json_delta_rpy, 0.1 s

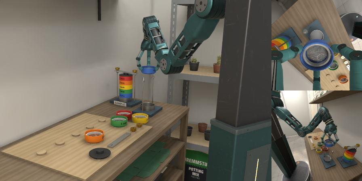R 573 -56 253, 0 0 -100, -85 53 0, 75, tips 0 -46 152, 40 23 153, -40 23 152. Base. Camera -692 769 509, 83 -49 -25, -50 -86 2

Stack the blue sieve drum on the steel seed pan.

{"arm": {"position": {"x": -0.2, "y": 0.1, "z": -11.0}, "grip": 0.41}}
